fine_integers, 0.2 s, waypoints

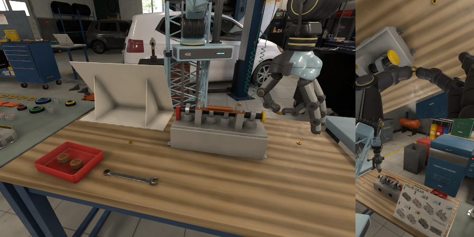R 818 79 168, 0 1 -100, 84 55 1, 5, tips 0 -16 159, 30 95 176, 0 12 161, -30 96 176. Base. Camera 1221 -312 394, -87 16 -47, 18 98 0
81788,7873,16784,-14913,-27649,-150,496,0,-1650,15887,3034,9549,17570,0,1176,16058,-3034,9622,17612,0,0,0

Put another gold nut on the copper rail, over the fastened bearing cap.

79499,3376,18765,-16049,-26877,-76,0,0,-245,14973,3034,9629,17581,0,-1014,14653,-3034,9574,17643,23,-3,1
